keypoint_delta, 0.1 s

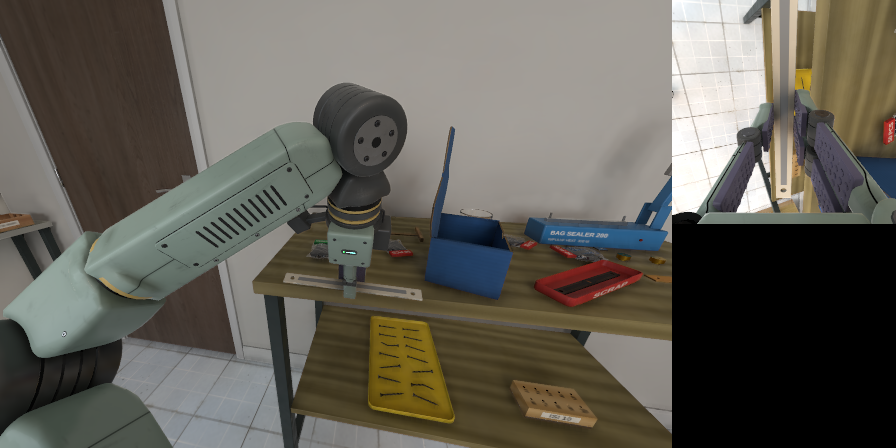R 25 219 315, 2 93 36, 16 -36 92, 18. Base. Camera 1386, 0 35 94, 100 0 0

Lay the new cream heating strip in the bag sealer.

R501499498500498506498502496 B500488501
